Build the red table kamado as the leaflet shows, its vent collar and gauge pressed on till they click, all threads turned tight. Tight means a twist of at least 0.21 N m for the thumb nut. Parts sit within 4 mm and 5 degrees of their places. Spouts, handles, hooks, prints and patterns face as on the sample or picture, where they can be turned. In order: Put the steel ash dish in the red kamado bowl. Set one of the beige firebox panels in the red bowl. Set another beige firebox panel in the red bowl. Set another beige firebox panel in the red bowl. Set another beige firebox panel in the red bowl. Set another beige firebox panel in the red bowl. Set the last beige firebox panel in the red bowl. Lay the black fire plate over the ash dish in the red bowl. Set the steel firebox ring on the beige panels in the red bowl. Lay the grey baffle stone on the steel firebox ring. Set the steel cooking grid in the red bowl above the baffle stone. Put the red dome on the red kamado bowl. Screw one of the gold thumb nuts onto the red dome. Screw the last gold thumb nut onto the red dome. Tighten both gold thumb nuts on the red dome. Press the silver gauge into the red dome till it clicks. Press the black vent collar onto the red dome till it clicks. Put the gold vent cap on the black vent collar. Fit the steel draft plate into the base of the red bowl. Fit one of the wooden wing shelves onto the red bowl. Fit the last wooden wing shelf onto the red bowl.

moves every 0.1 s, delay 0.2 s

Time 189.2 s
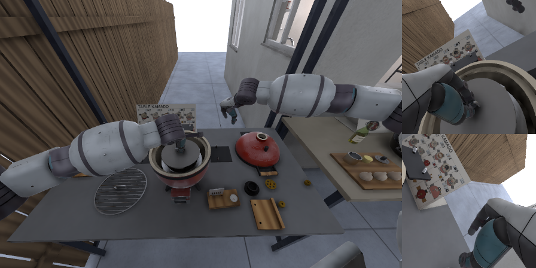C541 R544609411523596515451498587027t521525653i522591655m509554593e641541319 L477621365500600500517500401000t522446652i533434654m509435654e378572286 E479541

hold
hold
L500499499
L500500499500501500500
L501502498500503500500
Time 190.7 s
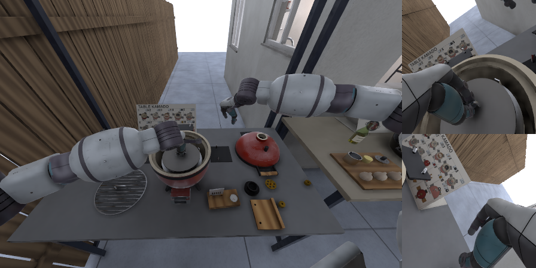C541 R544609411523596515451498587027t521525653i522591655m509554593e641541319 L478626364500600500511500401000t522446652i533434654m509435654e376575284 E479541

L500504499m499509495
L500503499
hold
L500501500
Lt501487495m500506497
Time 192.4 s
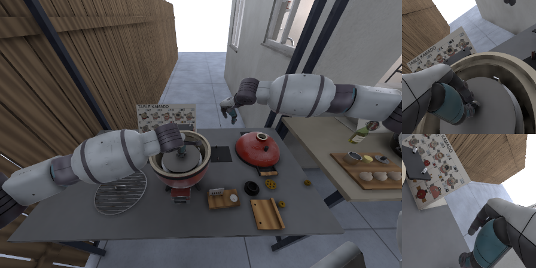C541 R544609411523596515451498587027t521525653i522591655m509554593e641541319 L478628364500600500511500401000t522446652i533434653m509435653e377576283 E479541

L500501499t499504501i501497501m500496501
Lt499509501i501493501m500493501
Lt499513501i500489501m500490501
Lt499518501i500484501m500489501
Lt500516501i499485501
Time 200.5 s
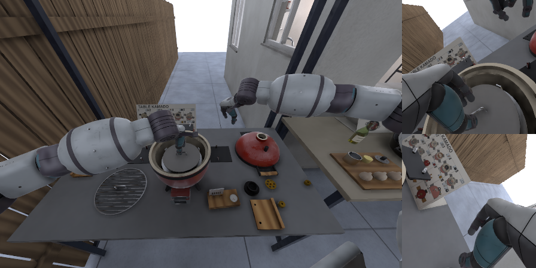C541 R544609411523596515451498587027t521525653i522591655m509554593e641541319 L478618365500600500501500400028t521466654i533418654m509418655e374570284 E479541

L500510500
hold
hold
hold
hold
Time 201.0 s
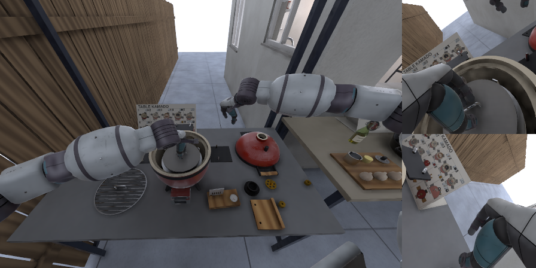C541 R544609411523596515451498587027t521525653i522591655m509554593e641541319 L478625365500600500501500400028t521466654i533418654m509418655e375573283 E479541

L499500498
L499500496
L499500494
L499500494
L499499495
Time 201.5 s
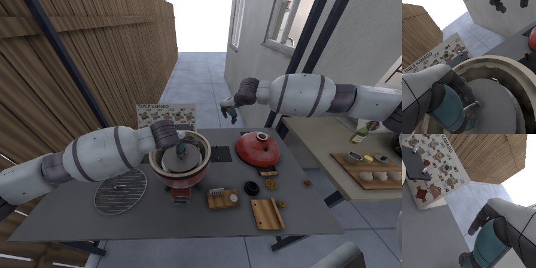C541 R544609411523596515451498587027t521525653i522591655m509554593e641541319 L477625364500600500501500400028t521466654i533418654m509418655e374573282 E479541

L499499495
hold
Li500501500
hold
hold
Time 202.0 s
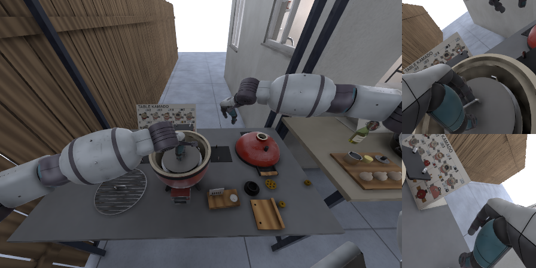C541 R544609411523596515451498587027t521525653i522591655m509554593e641541319 L477625361500600500501500400029t521466654i534417655m509417655e373573281 E479541

L500495504i500501500
L500488507
L499477505
L495469500e495481502
L480469496e485479491
L464475492500498500500e475483478
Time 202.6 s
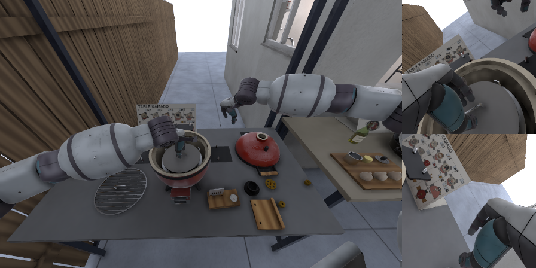C541 R544609411523596515451498587027t521525653i522591655m509554593e641541319 L477620363501600500501500400028t521466654i534418655m509417655e373571282 E479541

L453482489e470487468
L448488488499498500500e468489463
L447492488499498500500e470491460
L448496488500497500500e472493459
L448497488500497500500e474492458
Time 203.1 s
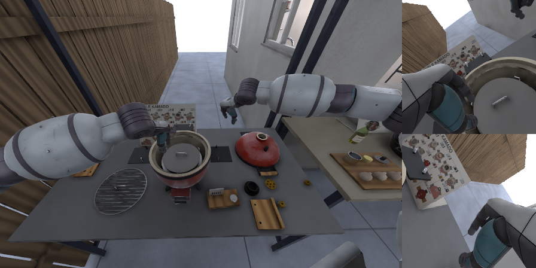C541 R544609411523596515451498587027t521525653i522591655m509554593e641541319 L458607359500600501504501400028t521466654i534418655m509417655e360562270 E479541

L448500488e477493457
L447503488500498500500e480494457
L448509488500497500500e483496458
L451518488499497500500
L454523490500497500500
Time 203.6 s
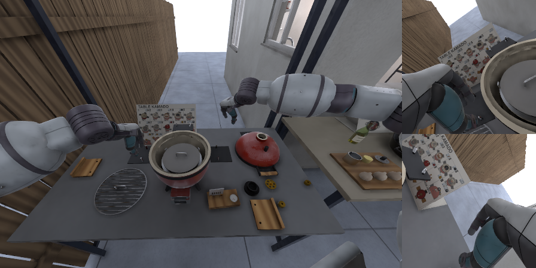C541 R544609411523596515451498587027t521525653i522591655m509554593e641541319 L429606353500600501508501400028t521466654i534418655m509417655e346558247 E479541

L460534491500497500500
L466540492500497501500
L472545494500497501500e498510481
L477548495e499511485
L481550496500498500500e501514490
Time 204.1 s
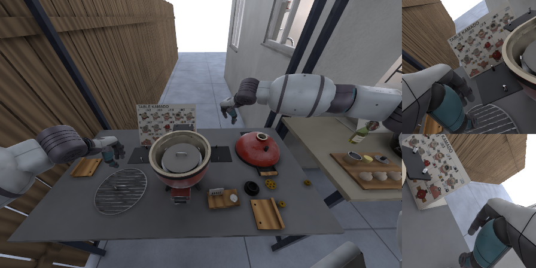C541 R544609411523596515451498587027t521525653i522591655m509554593e641541319 L405621348500600500513500401028t521466654i534418655m509417655e340562228 E479541

L483552495500497500500e502517492
L484546496e503515494
L486542496500498500500e503514495
L490531498e503511497
L494521498e502508498
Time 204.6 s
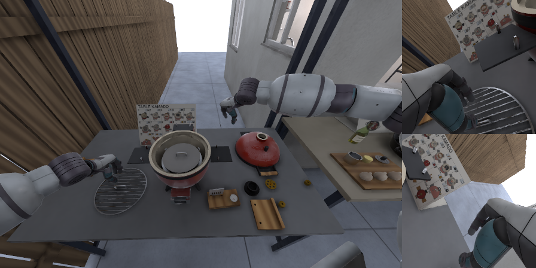C541 R544609411523596515451498587027t521525653i522591655m509554593e641541319 L395648346500600500517500402028t521466654i534418655m509417655e341569223 E479541

L497510499e501504499
L500503500e500501500
hold
hold
L500506500
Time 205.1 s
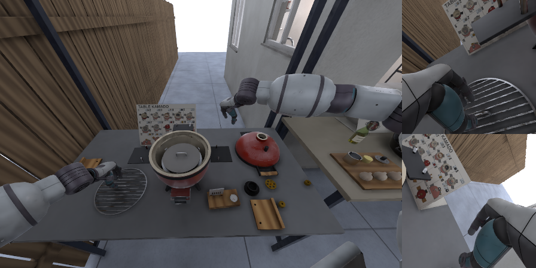C541 R544609411523596515451498587027t521525653i522591655m509554593e641541319 L391658346500600500519500402028t521466654i534418655m509417655e342572222 E479541

L499512500
L499517500
L499519500
L500519499
L500517500
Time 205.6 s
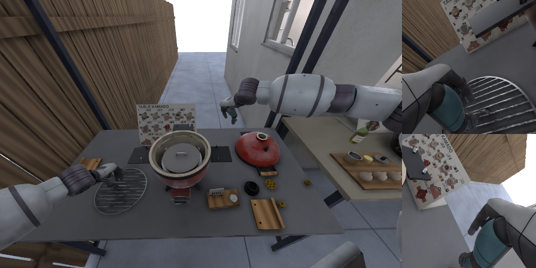C541 R544609411523596515451498587027t521525653i522591655m509554593e641541319 L391662346500600500519500402028t521466654i534418655m509417655e342574222 E479541

L500515500
L500512500
L500506500
hold
hold
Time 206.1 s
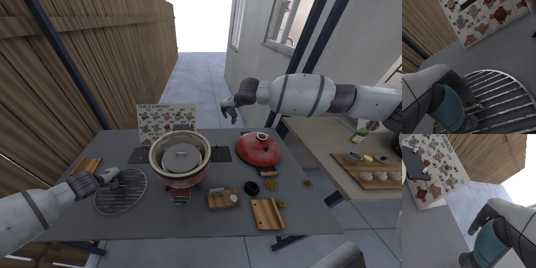C541 R544609411523596515451498587027t521525653i522591655m509554593e641541319 L391671346500600500519500402028t521466654i534418655m509417655e344579223 E479541

Lt501495500i500503500m500504500
Lt501494500i500505500m500505500
Lt500494500i500505500m500505500
Lt500495500i500505500m500505500
Lt500495500i500505500m500505500
Lt500495500i500505500m500505500
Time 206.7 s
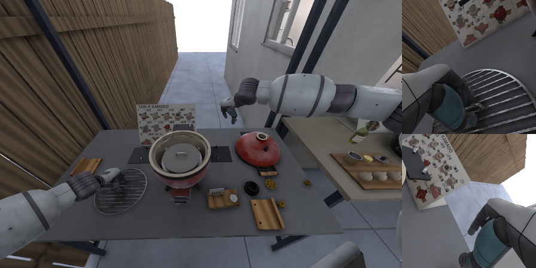C541 R544609411523596515451498587027t521525653i522591655m509554593e641541319 L391671346500600500519500402018t522461654i534422655m509422655e344579223 E479541

Lt500495500i500505500m500505500
Lt500495500i500506500m500505500
Lt500495500i500506500m500505500
Lt500495500i500506500m500505500
Lt500496498i499502499m500502499
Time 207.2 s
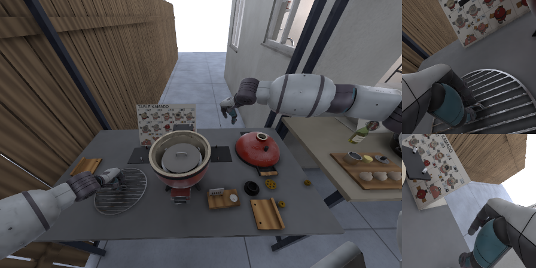C541 R544609411523596515451498587027t521525653i522591655m509554593e641541319 L391671345500600500519500402003t522454654i534430655m509430655e344579223 E479541

Lt501489496i499503498m500504497
Lt502483493i498505497m499507496
Lt502484494i499506497m499507496
Lt502485494i498508497m499508496
hold
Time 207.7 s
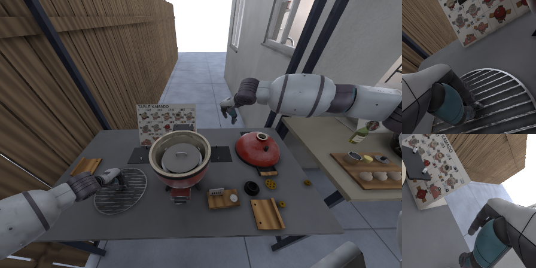C541 R544609411523596515451498587027t521525653i522591655m509554593e641541319 L391672345500600500519500402000t522448652i533434654m509433654e344579223 E479541

hold
L500498500
Lt502487495
L500498500
hold
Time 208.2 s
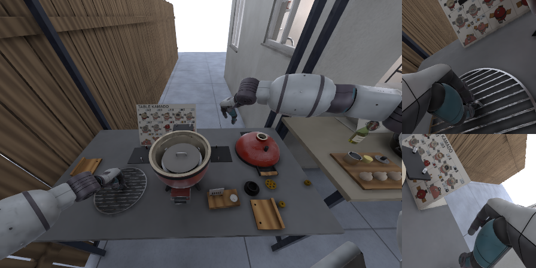C541 R544609411523596515451498587027t521525653i522591655m509554593e641541319 L391672345500600500519500402000t522447652i533435654m509434653e344579223 E479541

hold
L501490500e498493500
L500481498e495488497
L496471491e492483488
L491467479e490480476
L485465469e489475465
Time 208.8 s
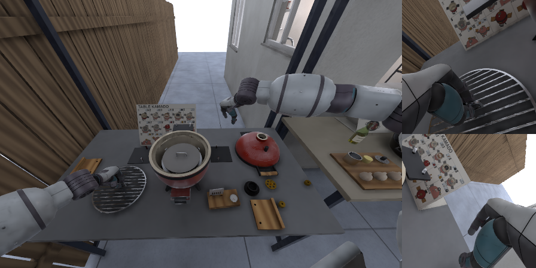C541 R544609411523596515451498587027t521525653i522591655m509554593e641540319 L391666345500600500519500402000t522447652i533435654m509435653e343576222 E479541

L483469461e489473458
L484467461e491472457
L486461467e494472461
L489453477500500500500t501488496e496472468
L493450484
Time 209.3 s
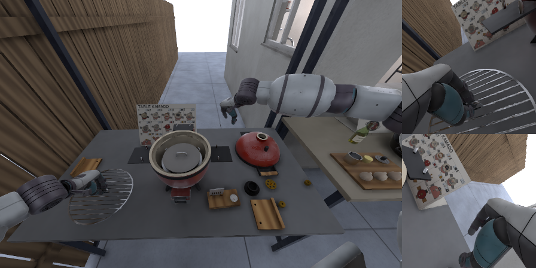C541 R544609411523596515451498587027t521525653i522591655m509554593e641541319 L383649327500600500519500402000t522447652i533435654m509435653e338564204 E479541

L496447490
L498445495
L501445499
L506446503
L515449509
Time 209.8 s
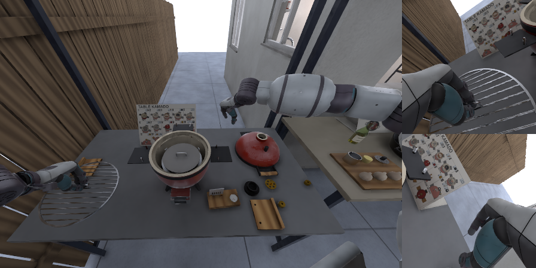C541 R544609411523596515451498587027t521525653i522591655m509554593e641541319 L380622321499600501519501402000t521447652i533435654m509435653e336552191 E479541

L524454514e497493524
L533464519e498497537
L540473522t501487495i499508497e500502546
L545483525e502506553
L546490526e505506556
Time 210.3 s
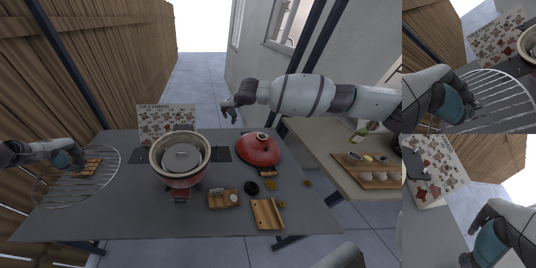C541 R544609411523596515451498587027t521525653i522591655m509554593e641541320 L392598327500600500519500402000t521447652i533435654m509435653e335548199 E479541

L547496525e508508557
L547497526e511507557
L548500525e514508557
L548499525e518507556
L548498525501500500500e521506555
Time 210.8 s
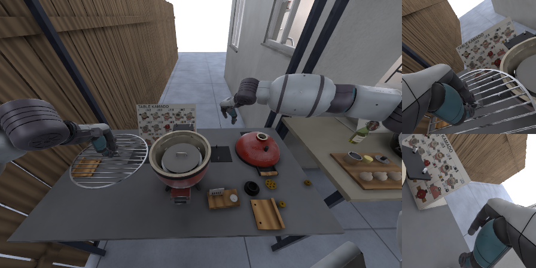C541 R544609411523596515451498587027t521525653i522591655m509554593e641541319 L417595340500600500519500402000t521447652i533435654m509435653e339551229 E479541

L547499525e523504553
L548502524e526505553
L548501524m499508496e529505551
L548502523e531505548
L548505521e533505545
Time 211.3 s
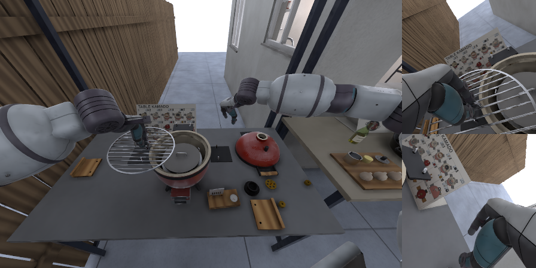C541 R544609411523596515451498587027t521525653i522591655m509554593e641541319 L444595353500600500519500402000t521447652i533435654m509435653e351555259 E479541

L549509518e534507542
L548513515m500506497e535510538
L544516512501499500500e532511531
L536518509e528512524
L521518505t501488496e516511512
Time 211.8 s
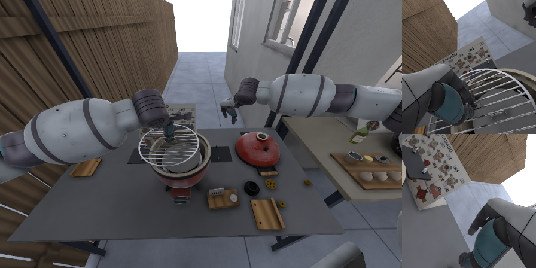C541 R544609411523596515451498587027t521525653i522591655m509554593e641541319 L470601363500600500519500402000t521447652i533435654m509435653e370559282 E479541

L507516501e505510503
L500508499e500505499
Le499502498
Lt501487495
L500499500
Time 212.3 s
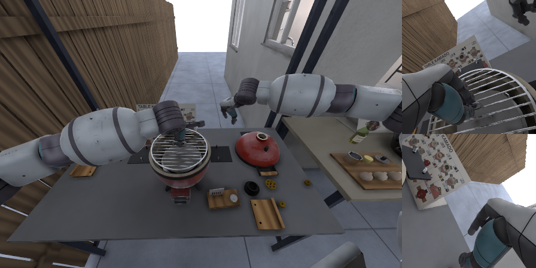C541 R544609411523596515451498587027t521525653i522591655m509554593e641541319 L478609364500600500520500402000t521447652i533436654m509435653e378564289 E479541

hold
hold
hold
L499499500
hold
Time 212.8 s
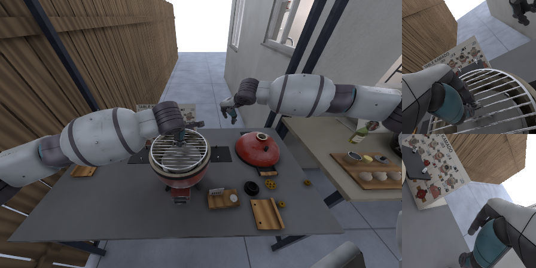C541 R544610411523596515451498587027t521525653i522591655m509554593e641541319 L477609365500600501520501402000t521447652i533436654m509435653e378564288 E479541

hold
hold
L501500499
L501502498
L501504498
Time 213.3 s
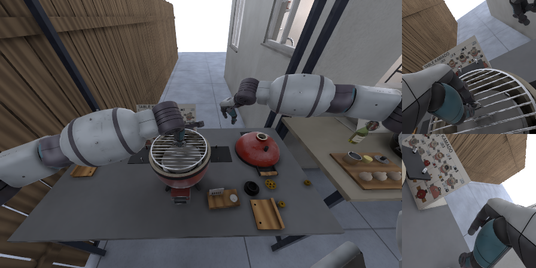C541 R544610411523596515451498587027t521525653i522591655m509554593e641541319 L477609365500600501520501402000t521447652i533436654m509435653e377564288 E479541

L501504498
L501504498
L501504499500501500500
L501504499
L500504499
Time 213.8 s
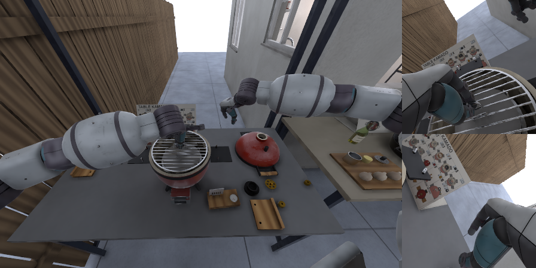C541 R544610411523596515451498587027t521525653i522591655m509554593e641541319 L478612364500600501520501402000t521447652i533436654m509435653e378566288 E479541

L500504500
L500505500
L500505500
L500504500
L500503500e500499501
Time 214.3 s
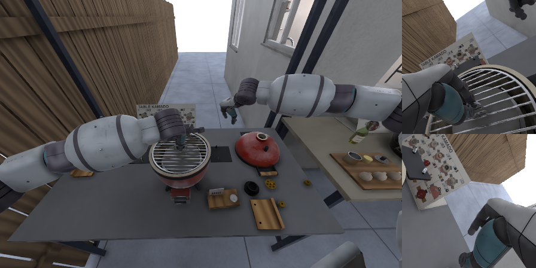C541 R544610411523596515451498587027t521525653i522591655m509554593e641541319 L478615364500600500519500402000t521447652i533436654m509435653e378568288 E479541

L500504499e500499501
L500504499e500501500
L500504500e500502499
L500503500
Lt502485494
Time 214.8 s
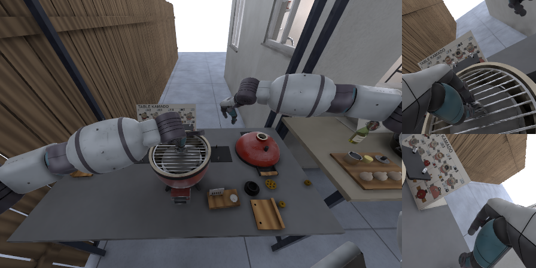C541 R544609411523596515451498587027t521525653i522591655m509554593e641541319 L478618364500600501519501402000t521447652i533436654m509435653e378568287 E479541

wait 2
L500501500t501490496i499504498m499504498
Lt500499500i499500500m499500500
Lt500506501i500496501m500497501
Lt500509501i500493501m500493501
Lt500512501i501491500m500490501
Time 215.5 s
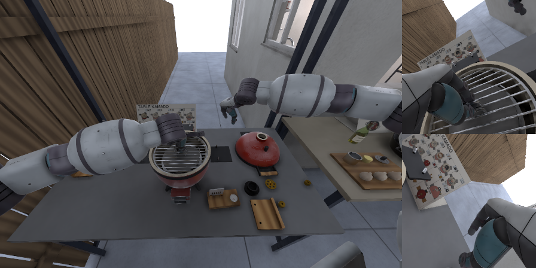C541 R544609411523596515451498587027t521525653i522591655m509554593e641541319 L478619364500600501519501402000t521446652i533435654m509435653e378569287 E479541

Lt500512500i500489500m500489500
Lt500512501i500492500
Lt500509500
Lt500503500
Lt500500501i500499500
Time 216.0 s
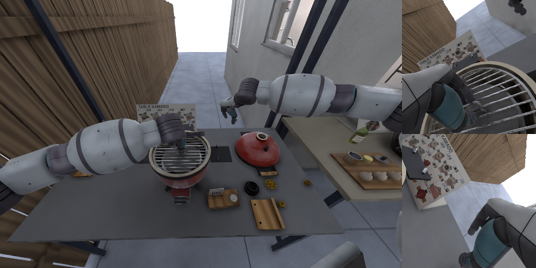C541 R544609411523596515451498587027t521525653i522591655m509554593e641541319 L478619364500600501519501402018t521461653i533423654m509422654e378569287 E479541

Lt500499500
Li500499500
Lt500499500
hold
L500499500i501499501
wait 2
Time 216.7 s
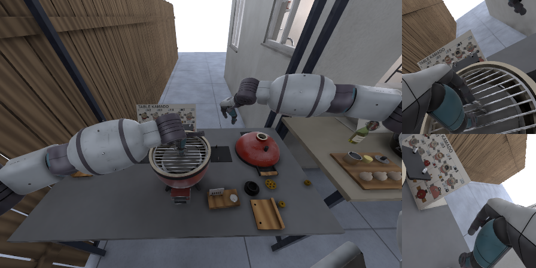C541 R544609411523596515451498587027t521525653i522591655m509554593e641541319 L478619364500600501519501402022t521463653i533421654m509421654e378569287 E479541

Li500501500
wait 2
L500495501
L500488503t500501500i499499500m500499501
L501477503t500505500i499495500m500495501
L502469503500502500500t500508500i500492500m500492500e500481505
L504470512500508500500t500510500i500490500m500490500
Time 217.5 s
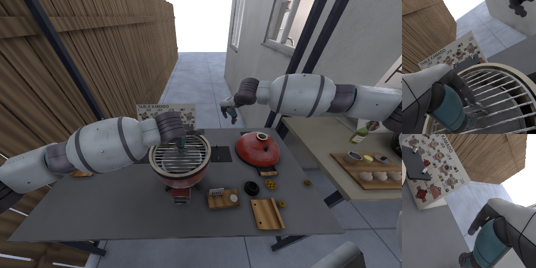C541 R544609411523596515451498587027t521525653i522591655m509554593e641541319 L478616364500600501519501402022t521463653i534421655m509421654e378568288 E479541

L506476523499513500500t500511500i500489500m500489500
L507482529499516500500t500511500i500489500m500489500
L508482532500517500500t500511500i500489500m500489500
L508482532500517499500t500511500i500490500m500489500
L508482531500516499500t500511500i500489500m500489500e508488509
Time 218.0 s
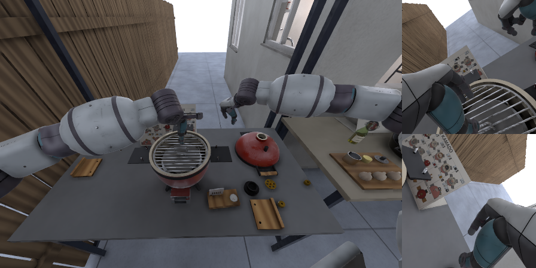C541 R544610411523596515451498587027t521525653i522591655m509554593e641541320 L480602373499600500502500400051t521478653i534406655m509406655e379559291 E479541

L507484528501514499500t500512500i500489500m500489500e508488509
L507486523501513499500
L504490517501510500500
L502493512501506500500
L501498506
